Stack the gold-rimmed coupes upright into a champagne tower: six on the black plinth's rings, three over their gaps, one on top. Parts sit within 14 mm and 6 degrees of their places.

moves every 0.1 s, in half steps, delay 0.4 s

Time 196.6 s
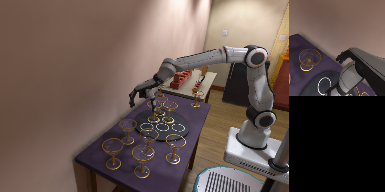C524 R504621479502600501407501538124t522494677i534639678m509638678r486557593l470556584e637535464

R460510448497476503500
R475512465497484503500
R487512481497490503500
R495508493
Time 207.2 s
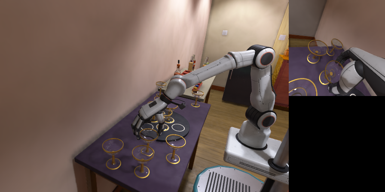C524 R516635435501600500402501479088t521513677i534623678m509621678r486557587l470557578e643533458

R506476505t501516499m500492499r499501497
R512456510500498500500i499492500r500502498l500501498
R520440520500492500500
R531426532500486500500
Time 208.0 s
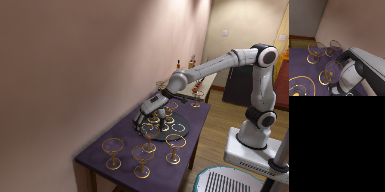C524 R519625438500600500403500475089t522512677i534623678m509621678r486560580l469559572e650531460

R554424554500478497500
R557430559500478497500
R560436562500478497500
R565444566500478497500
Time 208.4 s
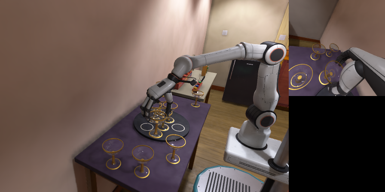C524 R527610447499600500408499462089t522512677i534623678m509621678r485561579l469560572e659529462

R566454570500478497500
R571468574501478496500
R573482575501476496500
R573502575501478496500
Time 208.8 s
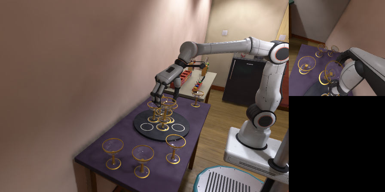C524 R541593460499600500416499445089t522512677i534623678m509621678r485561579l469559572e669527463

R569522573500478494500
R560550562500478494500
R545574546501478496500
R528594526501478496500
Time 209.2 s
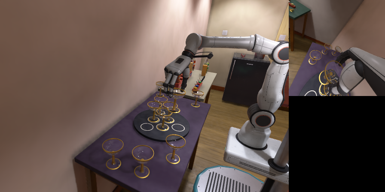C524 R556588476498600500427499432089t522512677i534623678m509621678r485561579l469559572e673527462

R512600510501478496500
R505596504500480497500
R502580501500482497500
R502558501501488498500
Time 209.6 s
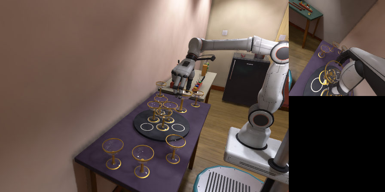C524 R567600488499600500439499421089t522512677i534623678m509621678r485561579l469559572e671527463

R503538500500492500500
R503516500
hold
hold
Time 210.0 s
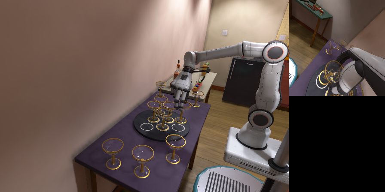C524 R568618488500600500450500414089t522512677i534623678m509621678r485561579l469559572e665528467

hold
hold
hold
hold
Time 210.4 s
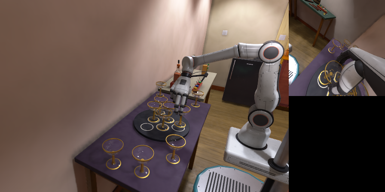C524 R568623488501600500453500412089t522512677i534623678m509621678r485561579l469559572e663528469

R500508503
R498520506
R498526506
R497522503
R500516500
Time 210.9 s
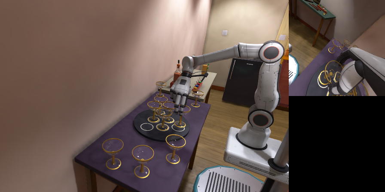C524 R568624489500600500453500412088t522512677i534623678m509621678r485561579l469559572e662528469

R502510501
R502504501
R503502500
hold
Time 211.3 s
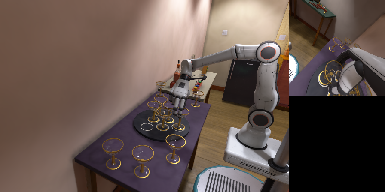C524 R567629489501600500453500412088t522512677i534623678m509621678r485561579l469559572e660529470

hold
hold
R502500501t500508500i499496500m500496500
Rt500499500i500499500m500499500
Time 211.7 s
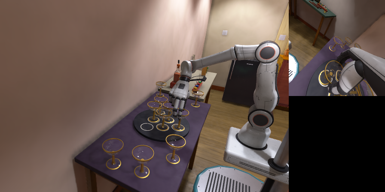C524 R567630489501600500453500412088t522513677i534623678m509621678r485561579l469559572e660529471

Ri500501500m500501500
Rt500499500i500502500m500502500
Rt500499500i500503500m500503500
R500496500t500497500i500503500m500503500
R501488498t500491500i500509500m500508500r500498505l501498504
R500478497t500486500i500514500m500512500l500498504
R495464490502502501500t500487500m500513500r500497510l501497508
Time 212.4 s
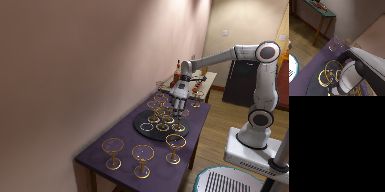C524 R567631489501600500453500412093t522510677i534626678m509624678r485561579l469559572e660529471

R487452478500506500500i500504500m500508500r500499506l500499505
R472452453500512500500r500500505l501500504
R455462430500518500500r500500503l501500502
R445476414500522500500r500500503l501500502
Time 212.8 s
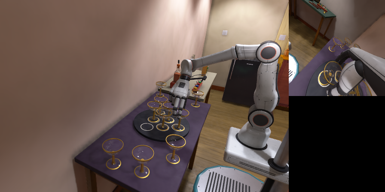C524 R567626489500600500452500412120t522497677i534640678m509636678r485558585l469557577e661528469

R442486411500524503500r500500503l500500502
R442492408500524503500r500499502l500500502
R442496408499522504500r500499502
R442498408499522504500l501499501
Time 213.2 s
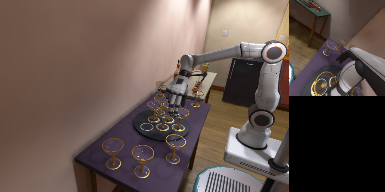C524 R558618475502600501442502419124t522494677i534639678m509639678r486558591l469556582e664528466

R442498408499522504500l501499501
R442498408499522504500
R442498408499524504500
R442500408499524504500
